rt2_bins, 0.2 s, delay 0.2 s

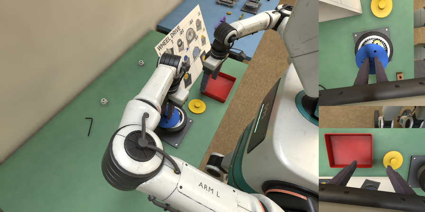R 340 -271 93, 0 0 -100, 17 98 0, 95. L 419 -3 122, 0 0 -100, -100 5 0, 17. Base. Camera 254 344 730, 28 -49 -82, -86 -50 0

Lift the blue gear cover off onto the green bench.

0 128 128 128 128 128 128 66 145 160 124 128 128 128 254 128 128 128
